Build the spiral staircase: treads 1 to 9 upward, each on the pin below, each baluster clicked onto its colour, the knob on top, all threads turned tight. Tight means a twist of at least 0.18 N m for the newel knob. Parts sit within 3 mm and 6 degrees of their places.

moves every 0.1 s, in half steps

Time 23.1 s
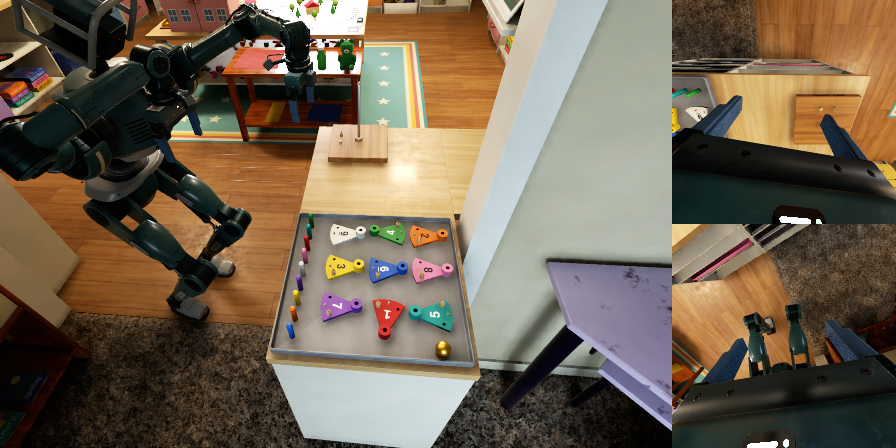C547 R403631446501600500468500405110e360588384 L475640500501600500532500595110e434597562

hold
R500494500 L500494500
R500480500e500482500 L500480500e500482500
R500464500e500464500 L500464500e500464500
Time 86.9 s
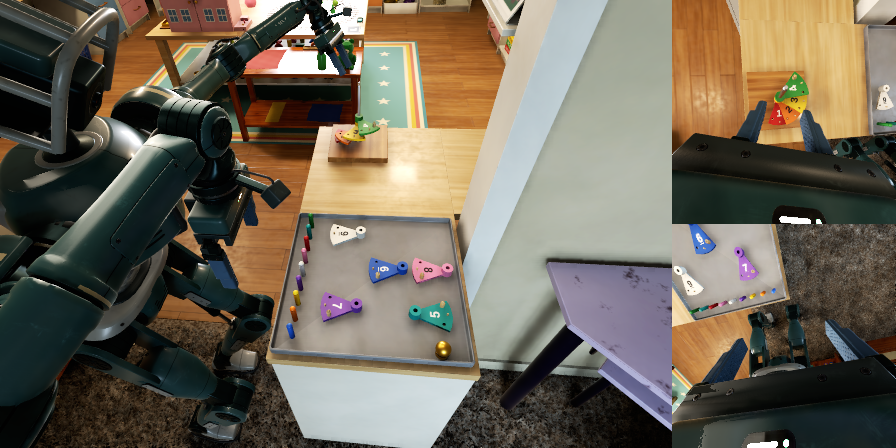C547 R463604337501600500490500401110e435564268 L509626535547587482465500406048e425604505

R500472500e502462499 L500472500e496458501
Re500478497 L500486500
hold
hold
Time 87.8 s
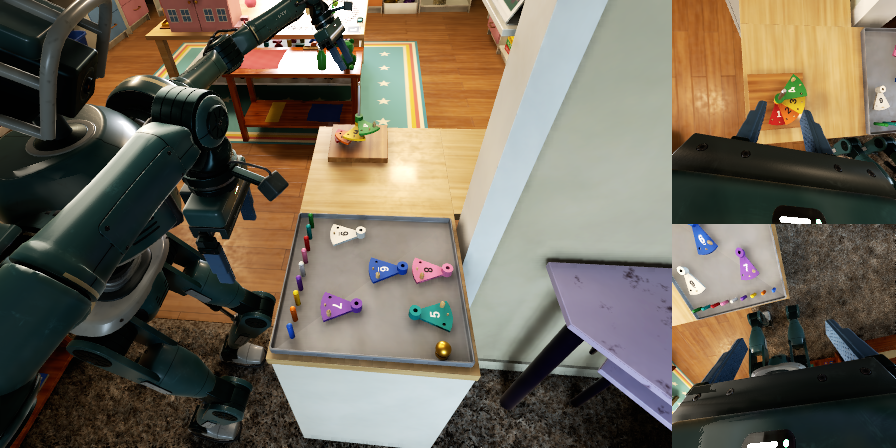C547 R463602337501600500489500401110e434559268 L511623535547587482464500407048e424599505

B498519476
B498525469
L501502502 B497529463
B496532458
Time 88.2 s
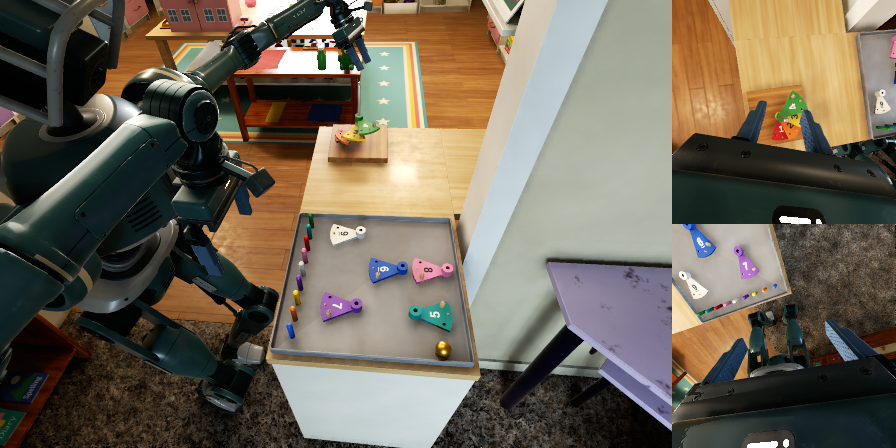C547 R459602341501600500479500402110e425559274 L526623533545587478455500411048e436599511

B496533457
B497532459
B497529463
B497525468
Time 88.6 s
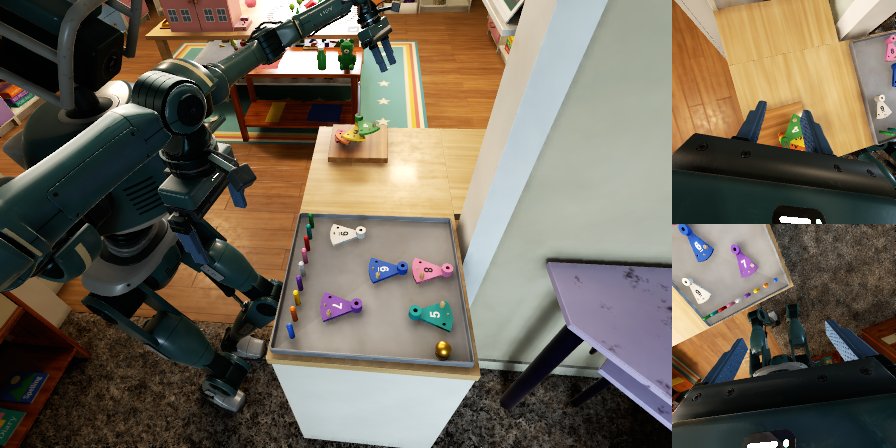C547 R455602345501600500468500405110e413559283 L544623528542587472445500416048e452599517

B498519475
B499511485
hold
hold
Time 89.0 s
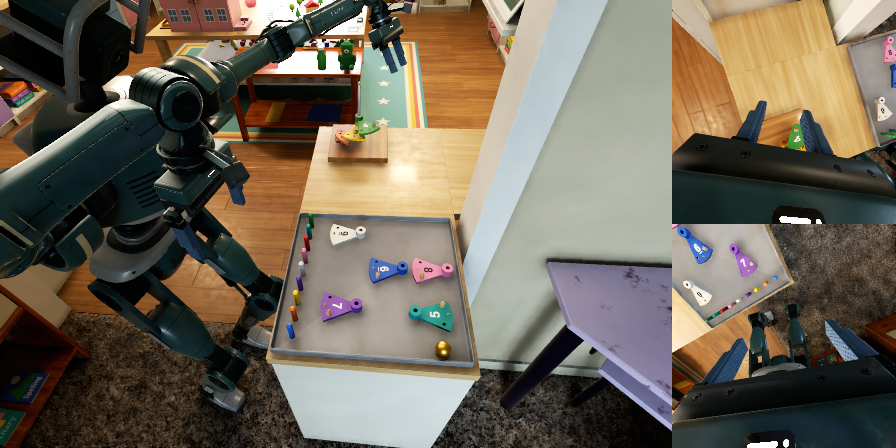C547 R453602347501600500464500407110e408559287 L550623526541587471442500419048e460599519

hold
hold
hold
hold
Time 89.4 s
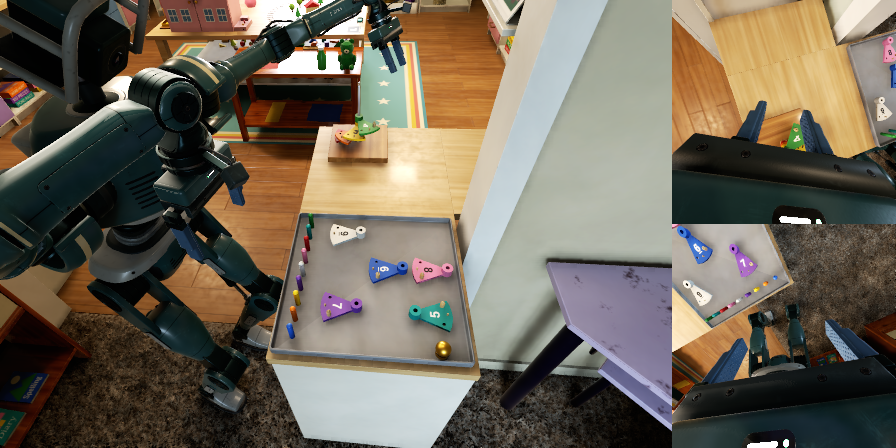C547 R453602347501600500464500407110e408559287 L549623526541587471442500419048e459599519

L499506478
L497516452500502500503
L494526422500504500500
L493534400500506500500
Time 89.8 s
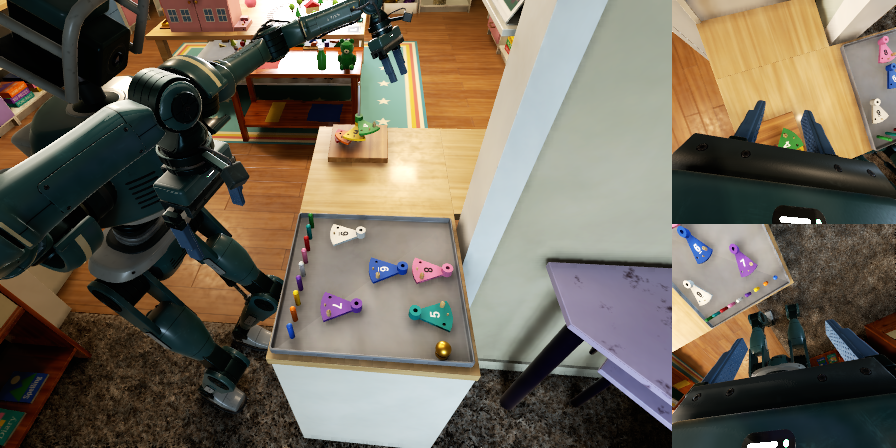C547 R453602347501600500464500407110e408559287 L549627514540587471441500420051e455599521

L491538390498506501500
L491536390498506501500
L492536392
L495536392500506500503
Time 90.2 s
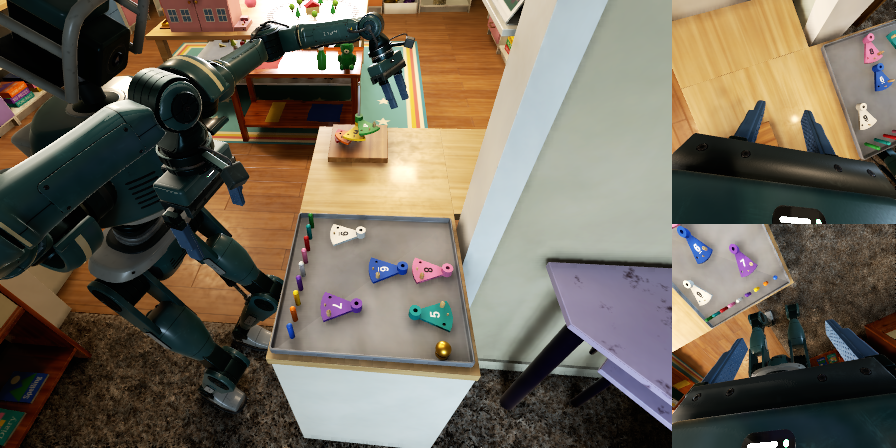C547 R453602347501600500464500407110e408559287 L547635491539587469438500422052e453599523

L493536390500506500500
L493536390500506500500
L493534393500506500500
L493534393500506500500
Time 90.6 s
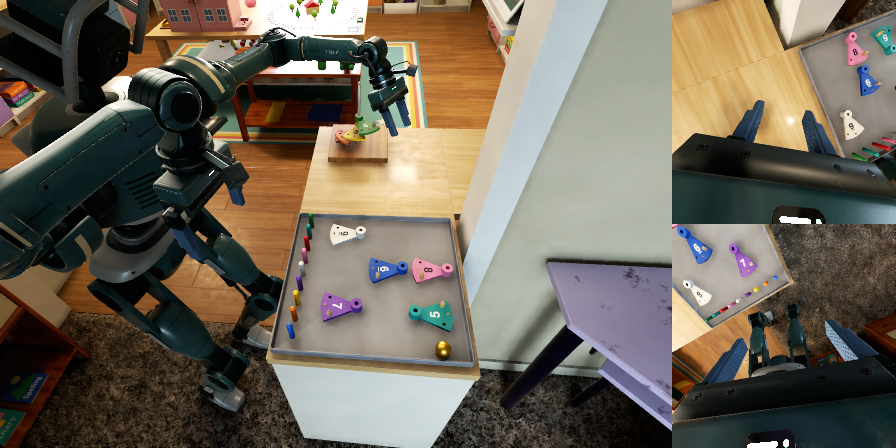C547 R453602347501600500464500407110e408559287 L546642467538587468434500425054e458602520

L495534392
L495536392498504501500e543516471
L493536393498506501500e547520463
L493532393499506498503e548524457
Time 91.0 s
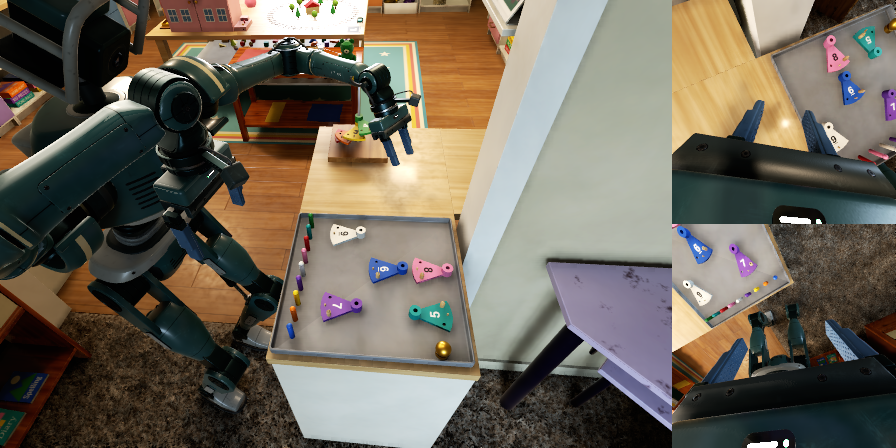C547 R453602347501600500464500407110e408559287 L545650444536587466432500427054e467606513

L492536392500506500500e549528451
L495536392500506500500e551526445
L495536392500506500500e549526441
L495534392499504498500
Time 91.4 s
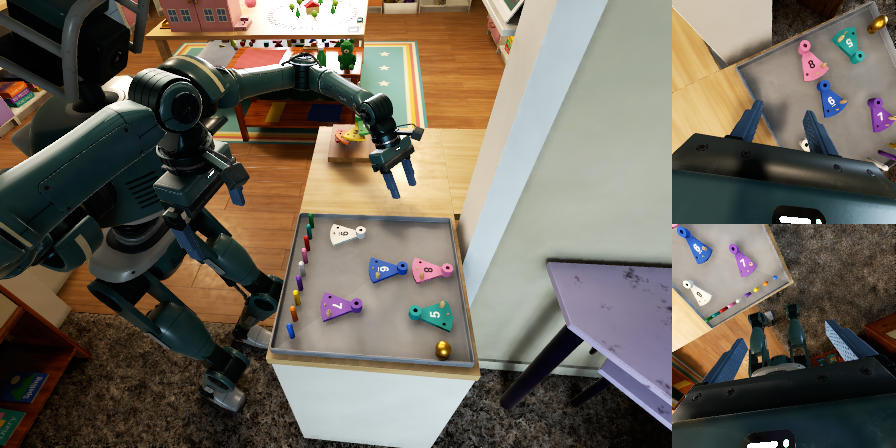C547 R453602347501600500464500407110e408559287 L543658421535587464429500430057e478612502

L493534393499504498500
L493536393500506500503
L495534392500506500500
L495534392500504500500
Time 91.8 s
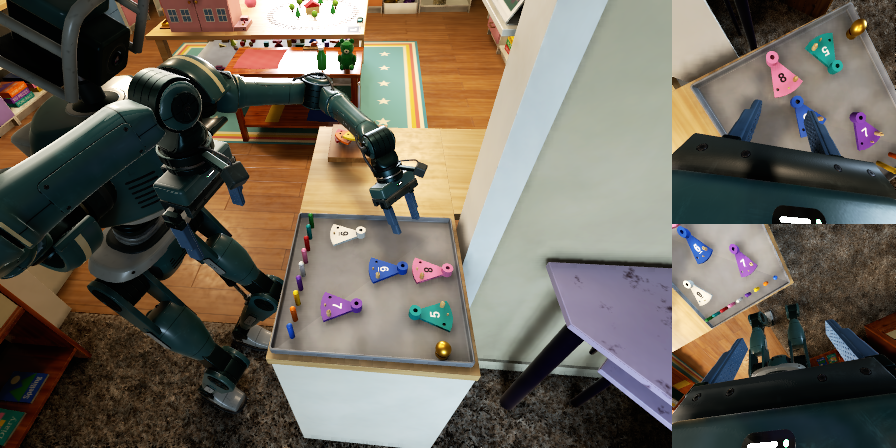C547 R453602347501600500464500407110e408559287 L542665397533587463426500433060e486618486

L493536393500504500500
L493536393499506498500
L494534395499506498500
L495532399500504500500
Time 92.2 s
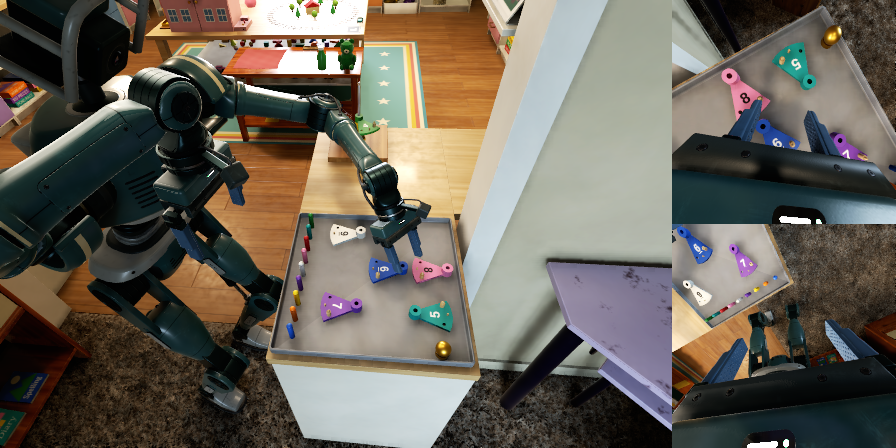C547 R453602347501600500464500407110e408559287 L541673374532587462423500436060e491624466

L496526414500504500500
L496520431
L497514452499502498500
L499508471
